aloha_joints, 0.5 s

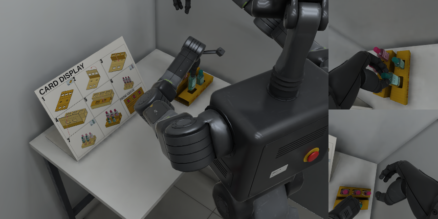R joints 86 14 -51 53 49 -90 24, 655 -143 372, -14 0 -99, 99 6 -14, 33, tips 15 23 125, 24 71 125, 7 71 125, -10 40 66, -22 39 59. L joints 58 -7 -63 61 29 -64 31, 555 -143 130, 1 0 -100, -87 49 -1, 13, tips 15 -32 124, 24 -60 125, 6 -60 125, -10 -43 56, -22 -42 51. Torso joints 382. Base. Camera -394 504 1074, 62 -33 -71, -47 -88 0
[1.018, -0.114, -1.108, 1.064, 0.507, -1.120, 0.544, 0.13, 0.015, -0.032, 0.124, 0.024, -0.060, 0.125, 0.006, -0.060, 0.125, -0.010, -0.043, 0.056, -0.022, -0.042, 0.051, 1.500, 0.246, -0.888, 0.931, 0.855, -1.576, 0.425, 0.34, 0.015, 0.023, 0.125, 0.024, 0.071, 0.125, 0.007, 0.071, 0.125, -0.010, 0.040, 0.066, -0.022, 0.039, 0.059, 0.382, 0.000, 0.000, 0.000]

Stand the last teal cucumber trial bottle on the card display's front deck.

[1.024, -0.090, -1.180, 1.072, 0.535, -1.069, 0.594, 0.00, 0.015, -0.042, 0.121, 0.023, -0.057, 0.124, 0.006, -0.056, 0.123, -0.010, -0.043, 0.056, -0.021, -0.041, 0.052, 1.501, 0.246, -0.888, 0.930, 0.855, -1.576, 0.424, 0.35, 0.015, 0.023, 0.124, 0.023, 0.072, 0.125, 0.007, 0.071, 0.125, -0.010, 0.040, 0.066, -0.021, 0.039, 0.059, 0.382, 0.000, 0.000, 0.000]
